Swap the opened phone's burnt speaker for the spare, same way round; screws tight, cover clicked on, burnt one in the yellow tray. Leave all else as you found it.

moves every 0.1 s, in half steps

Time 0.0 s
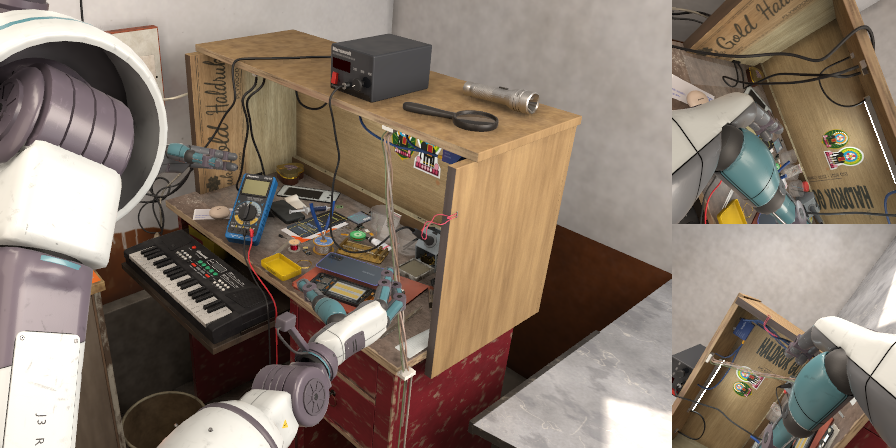C528 R509653482486497599599495514119t521486652i530630654m506630655e429651331 L440649595599507489492465407119t521513652i530370654m506370654e286654520

hold
B495498500
B484493500
B468487500
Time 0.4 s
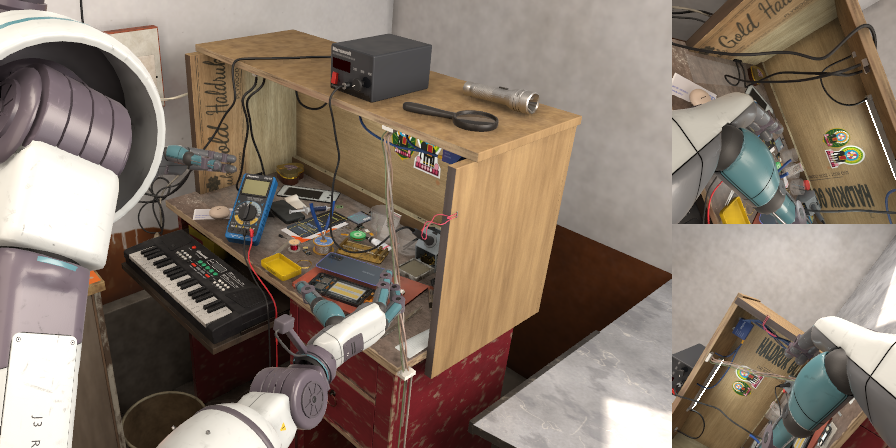C528 R508654481486498599599496514119t521486652i530630654m506630655e427651329 L439650594599507489492465407119t521513652i530370654m506370654e285654518

B456482500
B451480501
B454481501
B464485500
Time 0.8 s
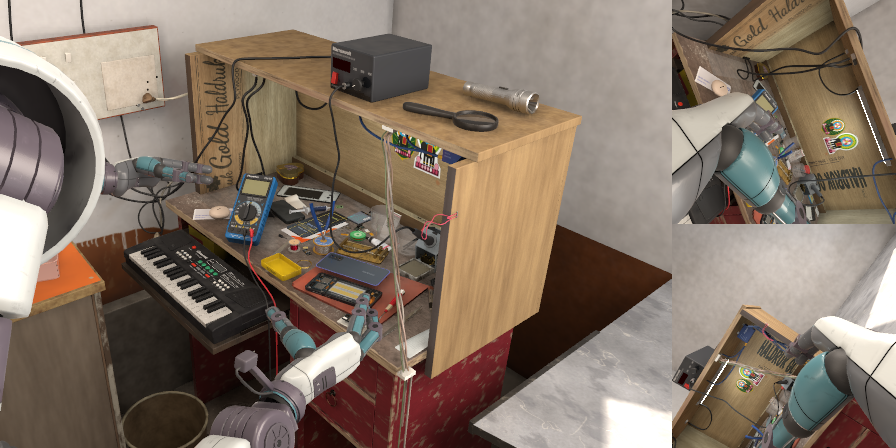C528 R497653460486497599599495514119t521486652i530630654m506630655e418651311 L428648572599506490492465406119t521514652i530370654m506370654e276654500

B481491500
hold
hold
hold
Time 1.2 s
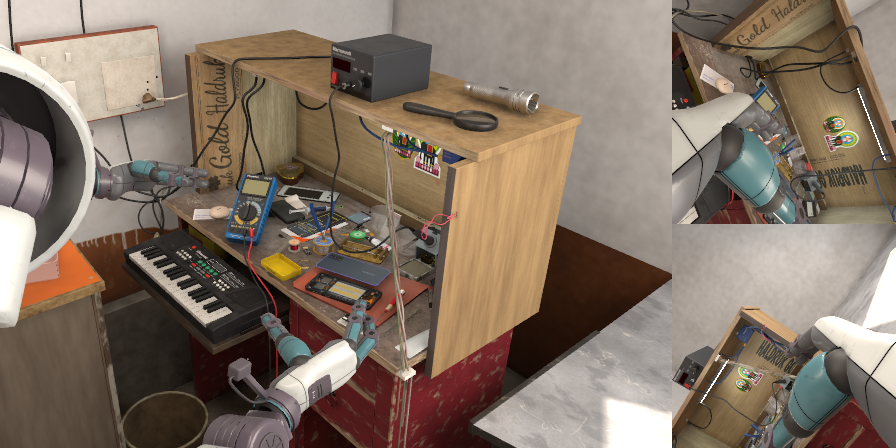C528 R496654458486498599599496514119t521486652i530630654m506630655e416651306 L427649571599507490493465407119t521514652i530370654m506370654e274655495

hold
hold
hold
hold
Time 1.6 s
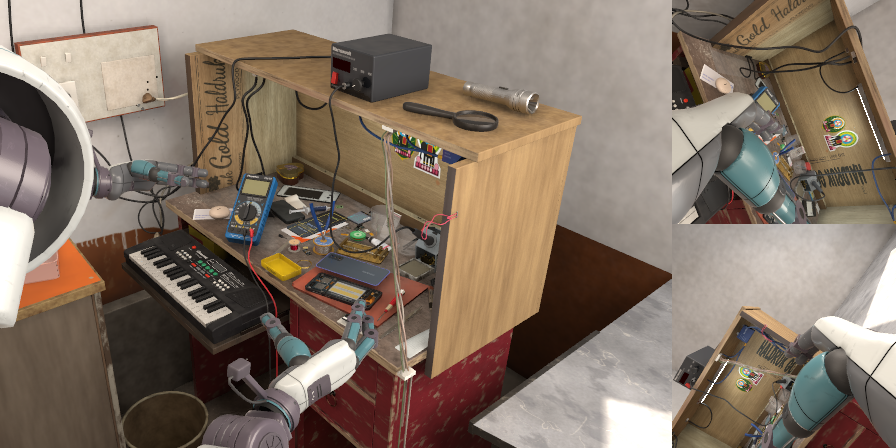C528 R496653458486497599599495514119t521486652i530630654m506630655e416651306 L427649570599507490492465407119t521514652i530370654m506370654e273654495

hold
hold
hold
hold
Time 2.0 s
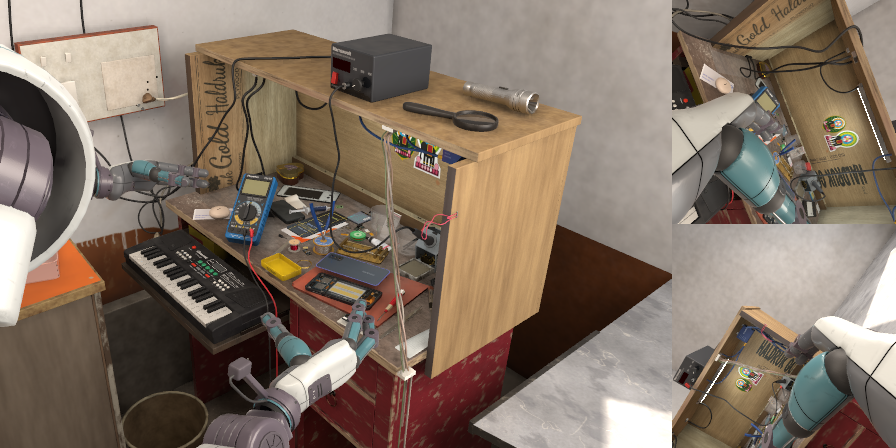C528 R496653458486497599599495514119t521486652i530630654m506630655e416651306 L427649571599507490492465407119t521514652i530370654m506370654e273654495

Li498500500m500510500
Li496500500m500537493
Li493500499m501564468
Li494500499m502559450
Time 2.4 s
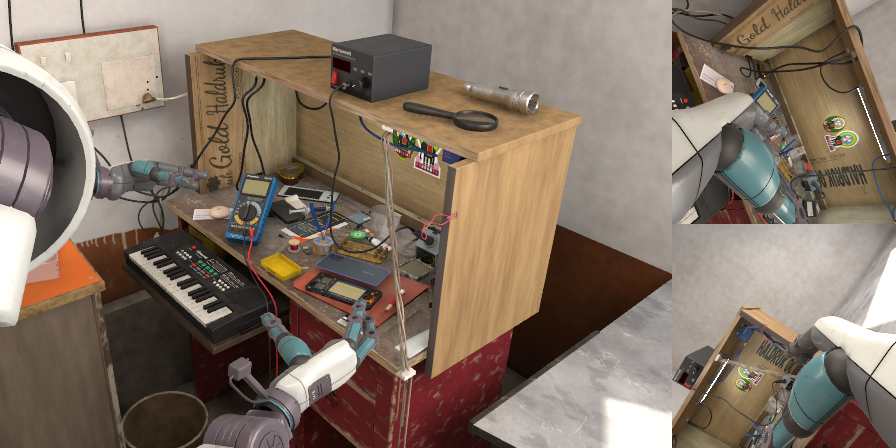C528 R496653458486497599599495514119t521486652i530630654m506630655e416651306 L427649571599507490492465407095t521514652i524371653m506426634e273654495

Lm503533450
hold
hold
Lm500501497
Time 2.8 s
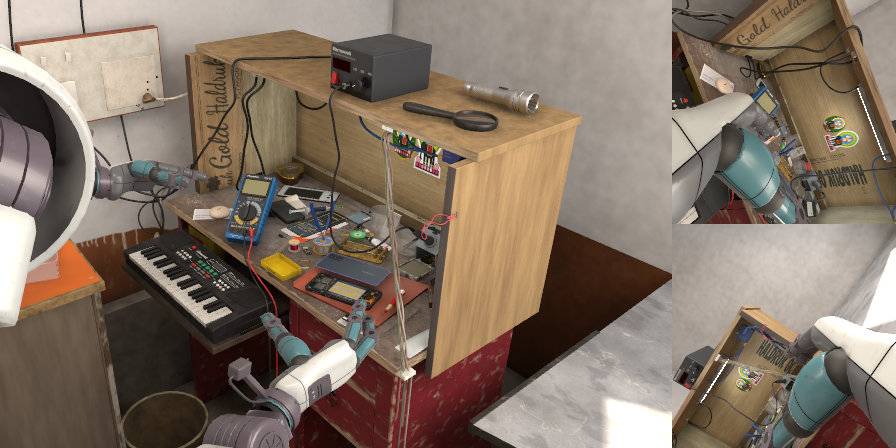C528 R496653458486497599599495514119t521486652i530630654m506630655e416651306 L427649571599507490492465407085t521514652i522371653m508446594e273654495

hold
Lm500500499
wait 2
Ri499500500m500494500
Ri496500500m500465495
Ri494500499m501435470
Ri493500499m502439449
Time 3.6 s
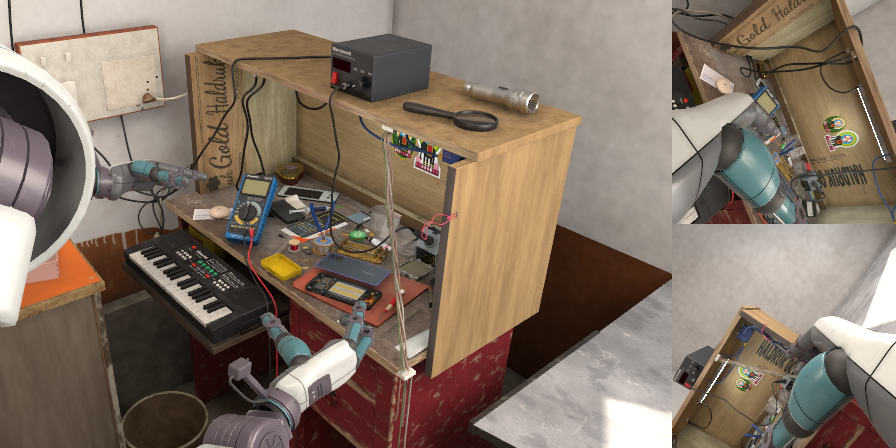C528 R496653458486497599599495514102t521486652i526629653m505590646e416651306 L427649571599507490492465407085t521514652i522371653m508445593e273654495

Rm503465448
hold
hold
Rm500499497
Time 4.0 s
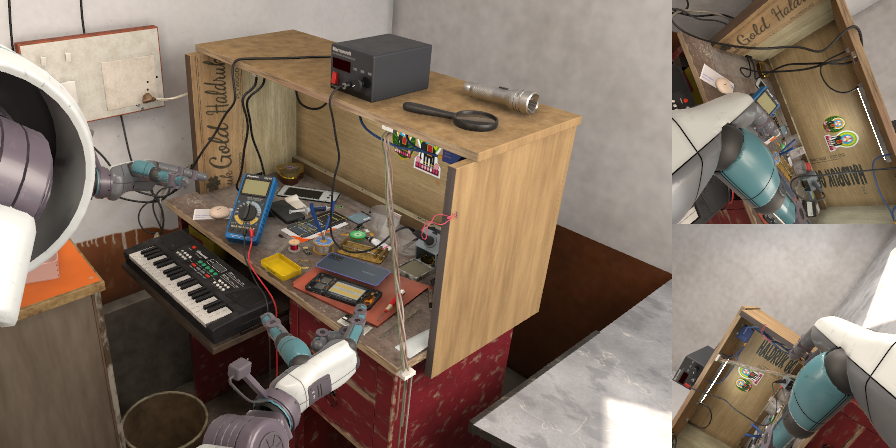C528 R496653458486497599599495514086t521486652i522629653m508555595e416651306 L427649571599507490492465407085t521514652i522371653m508445593e273654495

hold
Rm500500499
hold
Rt500501500i500492502 Lt500499500i499507502
R506498506498494494500t500504501i500489502 L502506484504508502500t500496501i499512502
R513494516496486486500t500507501i500487501 L504514466508520505500t500493501i500514501
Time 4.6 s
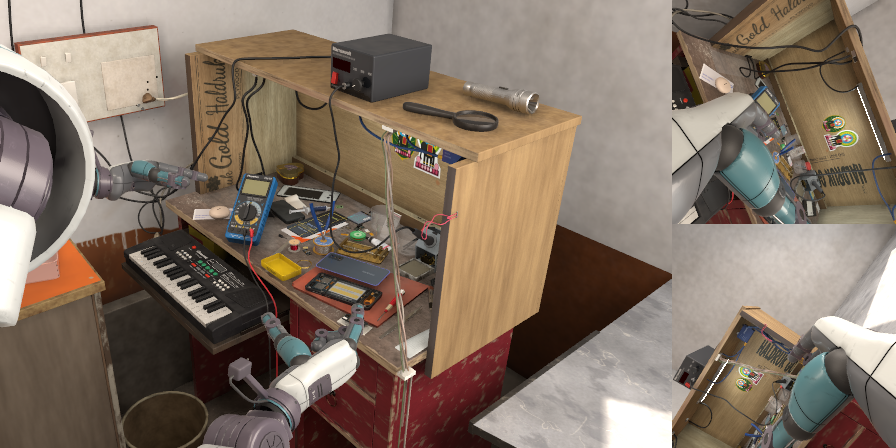C528 R496653458486497599599495514082t522487652i521625654m508555593e418651306 L427649571599507489492465407082t522513652i521375654m508445593e272653496

R521492525493478478500t500509501i500489500 L511522450511532510500t500491501i500512500
R526490529490474470500t500510500i500490500 L517528441515538512500t500490500i500510500
R529488534486470464500t500511500i500494500 L525530439520542516500t500489500i500505500
R530486535481468460500t500511500i500495500 L532534439524544518500t500489500i500505500
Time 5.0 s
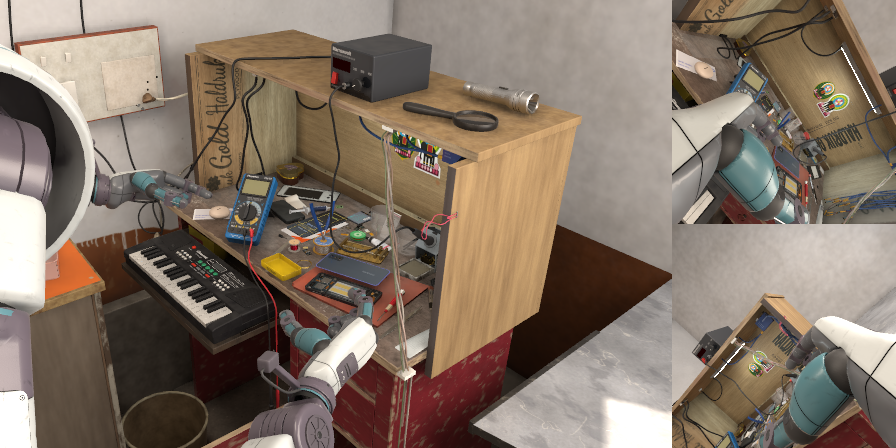C528 R499652463471507595593480530063t522499653i522610654m508555593e445643303 L429654559594515469474473407063t522501653i521391654m508445593e264636516

R529484538477468458500t500506500 L542532439530544521500t500494500
R529482538472472454500t500505500 L550532444535544525500t500495500e545424635
R526484533474478457500i500496500 L547528455534538526500i500503500e553452607
R519486526477482465500t500501500i500499500 L541522471529528522500t500497500i500500501e551480572
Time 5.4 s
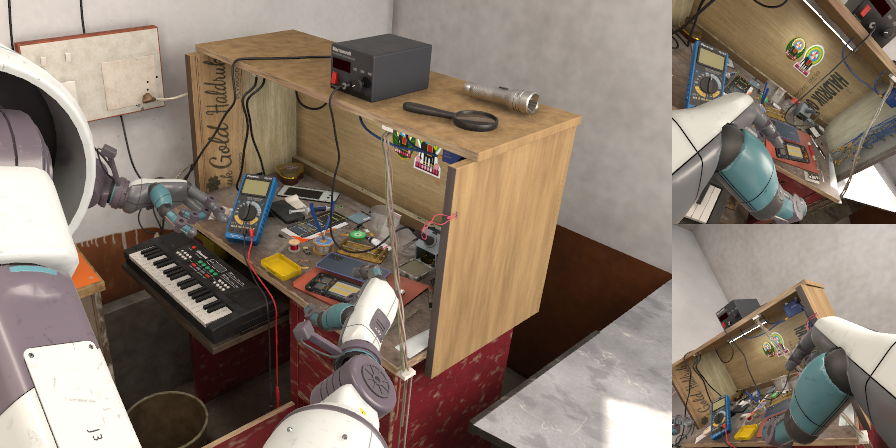C528 R505649471458536583573459554051t522508653i522605654m508555593e478624305 L439662545575540448448487416051t522492653i521395654m508445593e271623540

R512490518480486470500t500502500 L536518474524522518500i500499500e547506543
R509486518481488471500i500502500 L535512477523520516500e547518532
R508492516485492477500 L533510481519516514500e542526520
R509492513489494483500 L528506489515512512500e534526509
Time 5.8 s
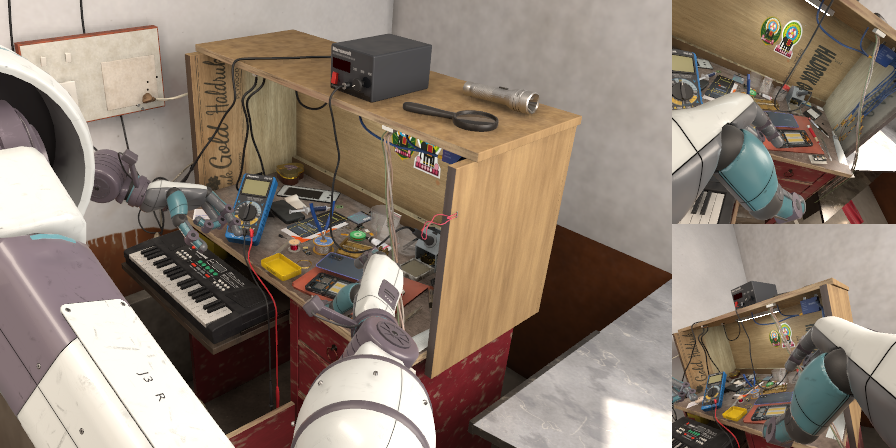C528 R507648475459552575561454565050t522510653i522606654m508555593e494609309 L444666541564555446439493421050t522490653i521394654m508445593e280626547

R505496508492496488500 L521506491511508510500e528524503
R505492508492496488500 L519504492510506508500e526524500
R503498508491496489500 L518508491510506508500e526528500
R505492511492496488500 L520504494512508507500e528528499
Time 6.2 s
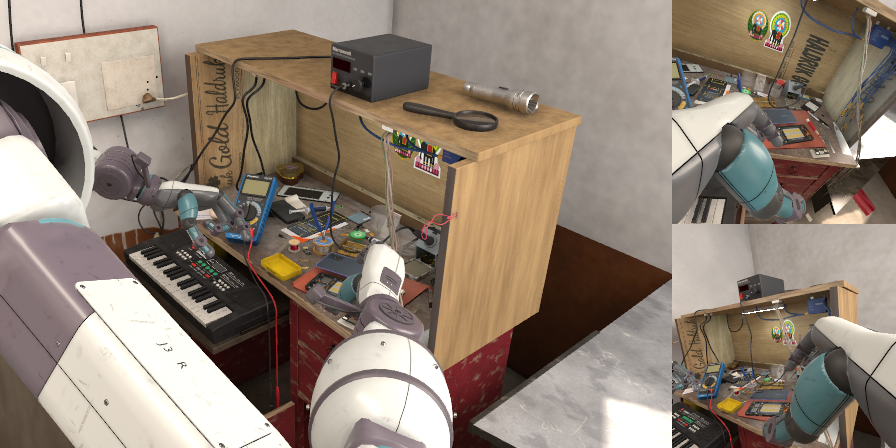C528 R509647477463561570554453570050t522510653i522606654m508555593e500602312 L449668539556564447434496425050t522490653i521394654m508445593e286632547

R505498508492498488500 L519508492510508508500e528530496
R504494509492498488500 L520506494509506506500e530528495
R504496507492496488500 L519506492510506508500e530528495
R503494508493496490500 L520506494510506508500
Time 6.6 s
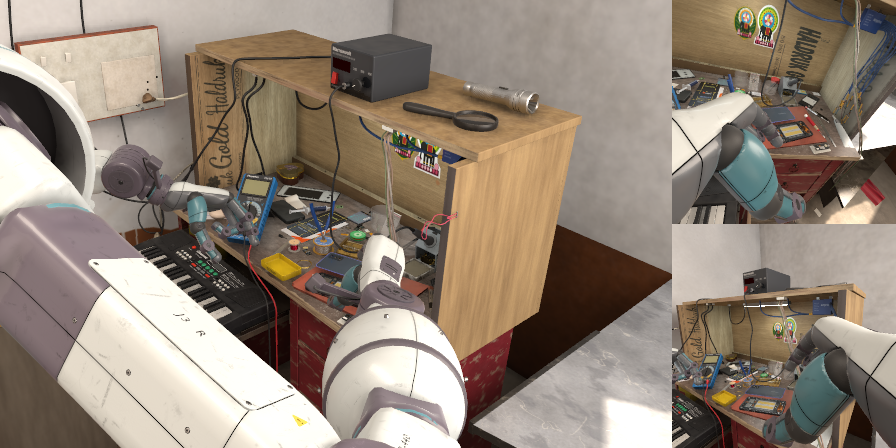C528 R510647478466567566549453573050t522510653i522606654m508555593e506594315 L452670537551569449431497427050t522490653i521394654m508445593e292637546

R503498508492498491500 L520506494509504506500
R504498507492498491500 L519506497509504506500
R504496507492498491500 L517506496509504506500
R504496507493498490500 L519504497509504506500
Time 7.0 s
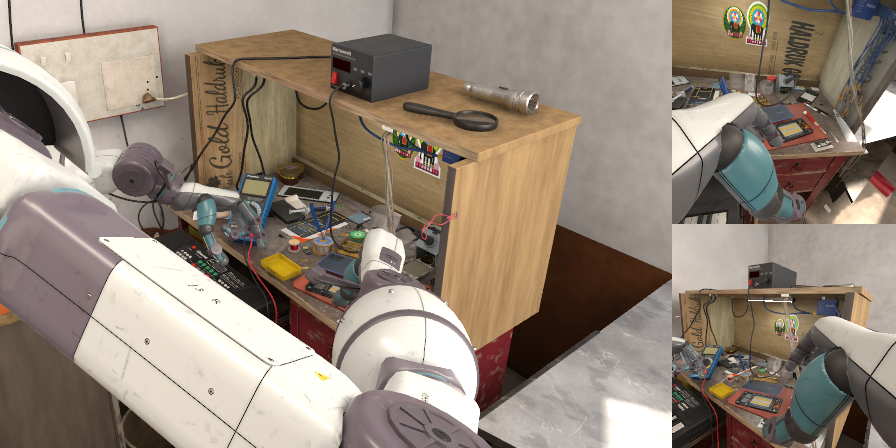C528 R511647480470572562545453576050t522510653i522606654m508555593e511586319 L456671537546575452429498430050t522490653i521394654m508445593e298641547

R504496507493498490500 L518506495509504506500
R502498506493498493500 L519504497509504506500
R503496508493498493500 L518506495507504507500
R504498507492498491500 L518506495509504506500
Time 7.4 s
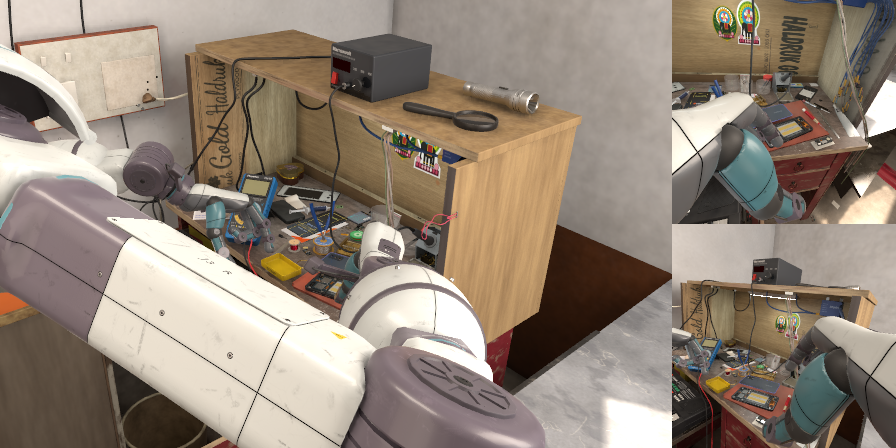C528 R512646481473577558541454579050t522510653i522606654m508555593e515580322 L460672536541579455427499432050t522490653i521394654m508445593e304643548

R505498508492498488500 L523506495510504508500
R505496508490498488500 L528506496514504510500
R505496511489498486500 L534508497514506510500
R508494512489498486500 L534510497514506510500
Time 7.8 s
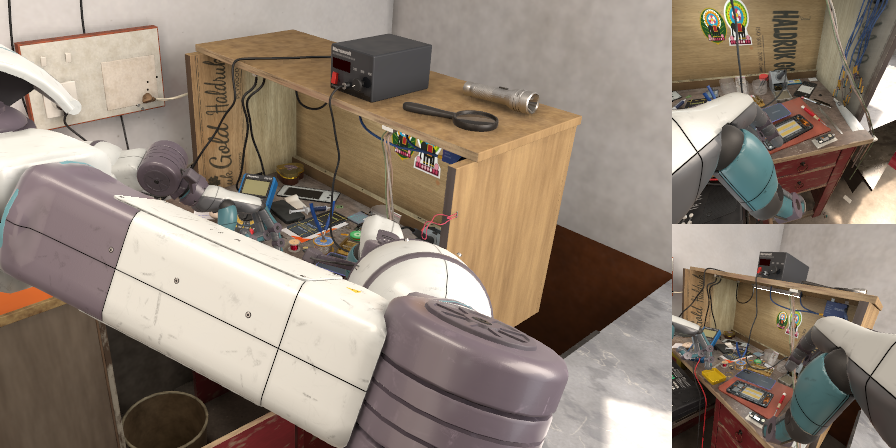C528 R513645483480582553536456582050t522510653i522606654m508555593e519572327 L465674535534586461424500435050t522490653i521394654m508445593e313647549

R503498508492498491500 L524506496508504509500
hold
hold
R499500498
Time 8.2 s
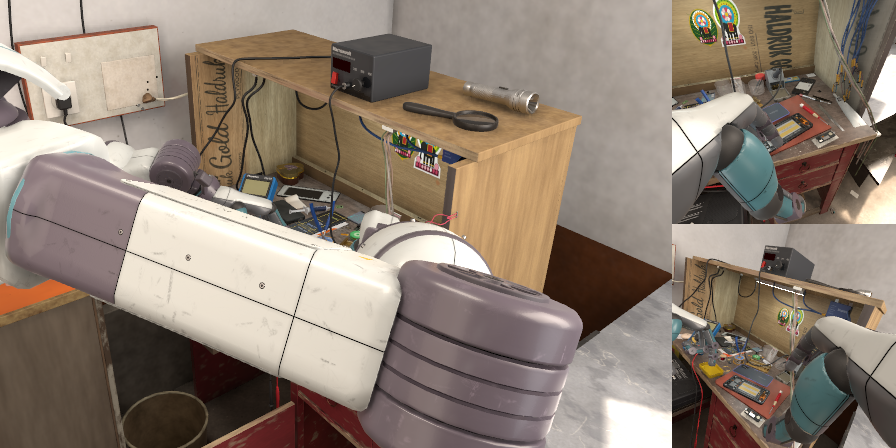C528 R514645484483585550534458584050t522510653i522606654m508555593e520568329 L468675535530588464423499436050t522490653i521394654m508445593e318648550

R500500500 L500502500502500499500t500499500i500502500
L527510501506514501500t500497498i500505495
L560518504513532506500t500493492i501508489
L584520508519544507500t502489484i503509485
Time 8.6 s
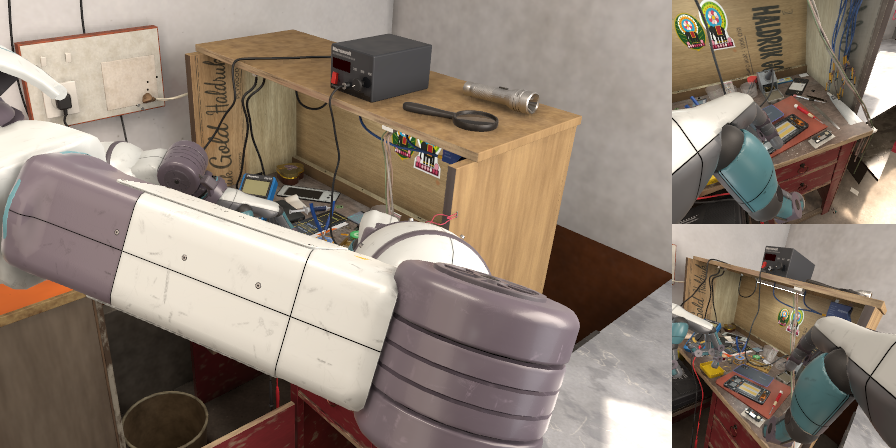C528 R514645484483585550534458584050t522510653i522606654m508555593e520568329 L473677535525590465417501444042t522486650i522401649m508445593e325647552

L587524506519546507500t502490483i503509486
L586524504519546507500t501492488i502509492
L585522502519548507500t500493495i501509497
L585520502519548507500t500491499
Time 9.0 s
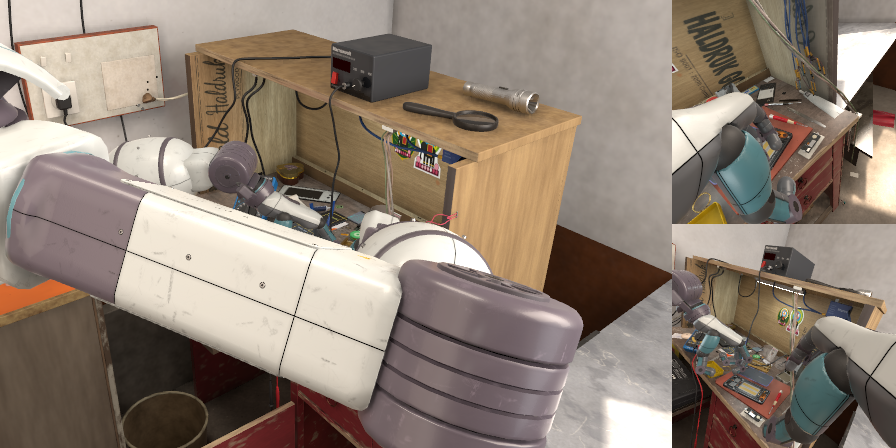C528 R514645484483585550534458584050t522510653i522606654m508555593e521568330 L490683536509596472403502475024t524474633i525413635m508445593e346644559

L585522502519546507500t501492500i501505500
L586524504519546507500t500495500i500503500
L583524503519546507500t500499500
L583522503519546504500t500500499i500501500
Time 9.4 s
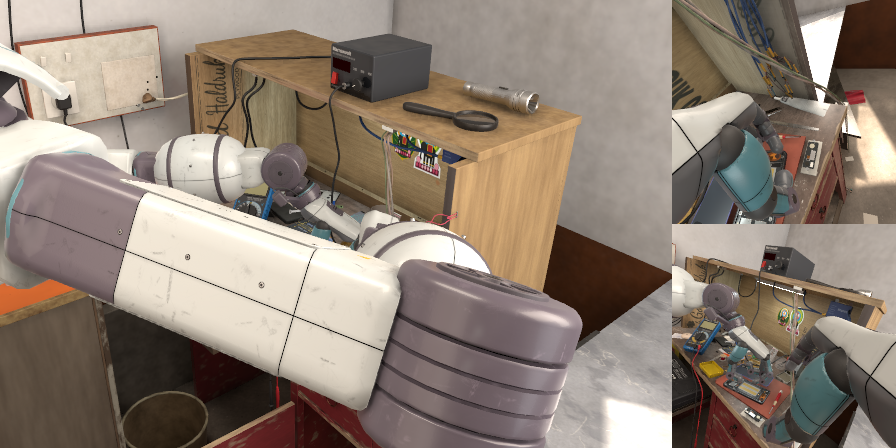C528 R514645484483585550534458584050t522510653i522606654m508555593e521568330 L507688537496599484400498508014t524466634i526418635m508445593e370639561

L582524502519546504500t500503500i500501500
L581526500519544507500t501499499i501504499m500500498
L577528500519542507500t500498500i500501500m500501500
L565532501514530503500i500502499m500501500
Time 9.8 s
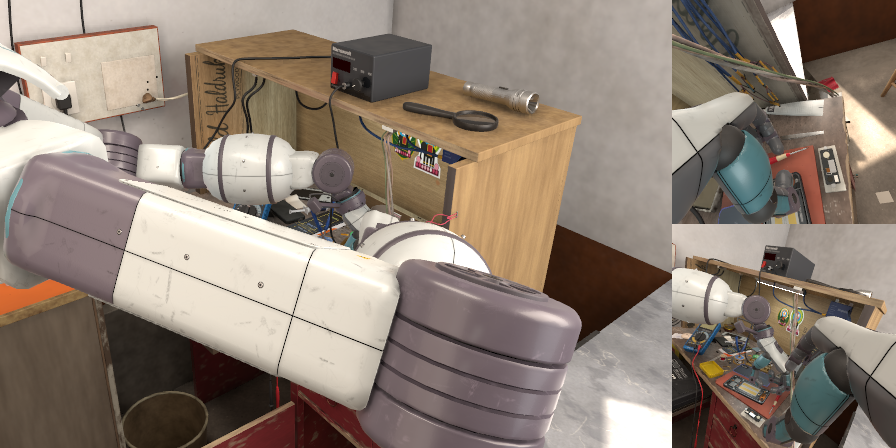C528 R514645484483585550534458584050t522510653i522606654m508555593e520568330 L523693538489599499408490539013t524466633i526420635m508446592e394633556

L549536502i500498500m500500501
L537538505
L532538505
L521528503
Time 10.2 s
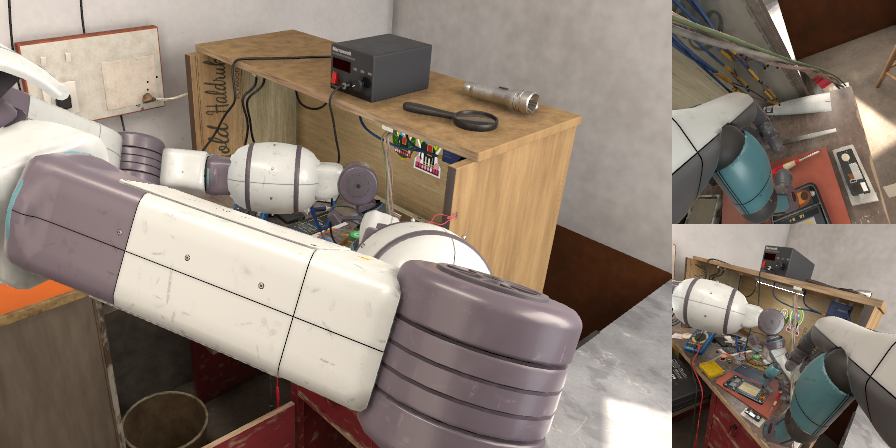C528 R514645484483585550534458584050t522510653i522606654m508555593e520568330 L531700538488599502411489544012t524465633i526419635m508446593e405632550

hold
hold
L500500500
hold
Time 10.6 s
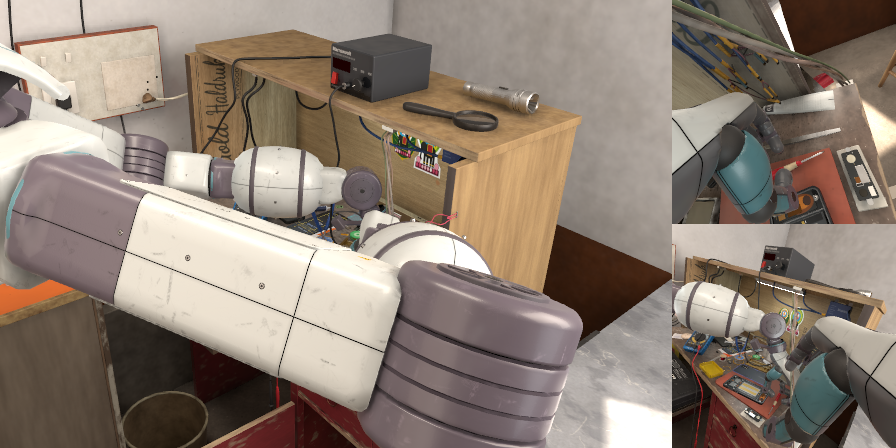C528 R514645484483585550534458584050t522510653i522606654m508555593e520568329 L533703538489599502411489544012t524465633i526418635m508446593e406633549

hold
L499502498
L499506498
L498510497
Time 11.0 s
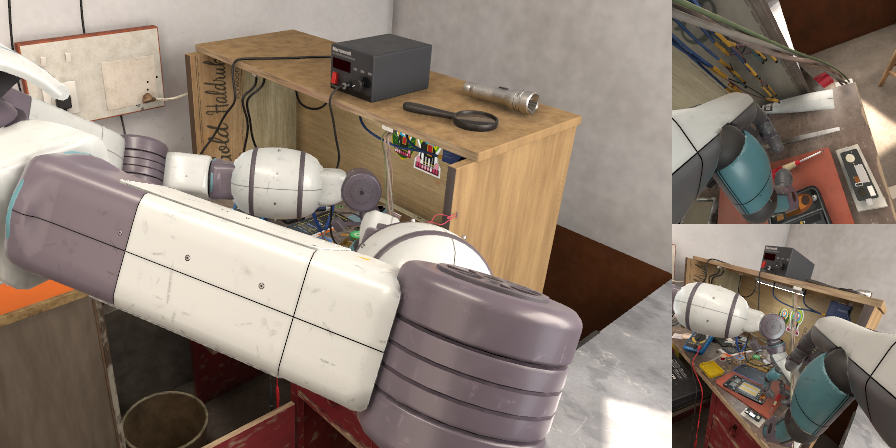C528 R514645484483585550534458584050t522510653i522606654m508555593e520568329 L533704538489599502411489544012t524465633i526418635m508446593e406633549

L498510497e501498502
L498510497e501498502
L499508498e501500502
L499510498
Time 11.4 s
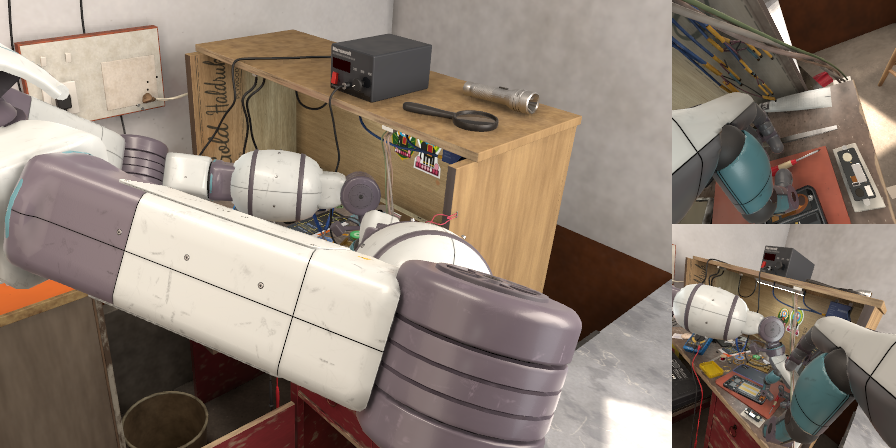C528 R514645484483585550534458584050t522510653i522606654m508555593e520568329 L532706538489599502411489544012t524465633i526418635m508446593e406633549

L500508500
L500504500
L500506500
L500508500
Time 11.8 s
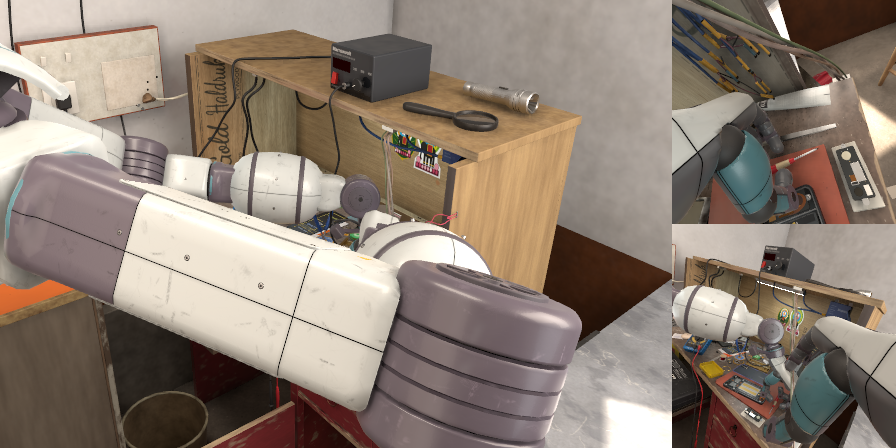C528 R514645484483585550534458584050t522510653i522606654m508555593e520568329 L532707538489599502411489544012t524465633i526418635m508446593e406634548

L500506500
L500506500
L500506500
L500506500
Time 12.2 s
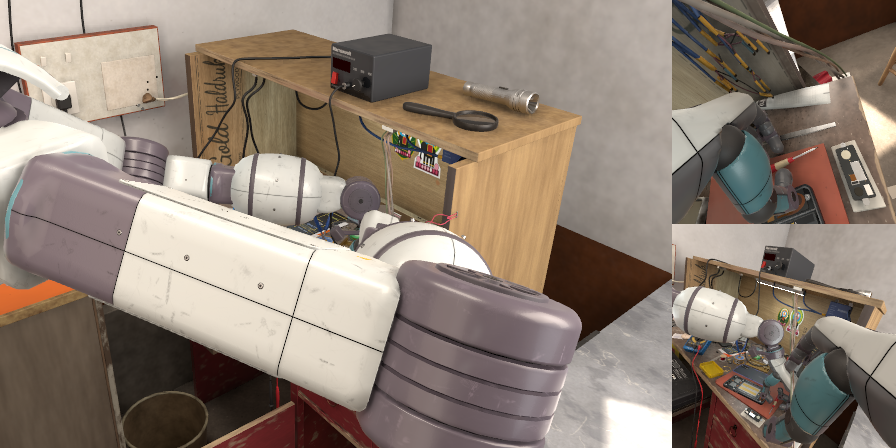C528 R514645484483585550534458584050t522510653i522606654m508555593e520568329 L533708538489599502411489544012t524465633i526418635m508446593e406634548

L500500500i499500500
hold
Li499500501
hold
Li500501500
hold
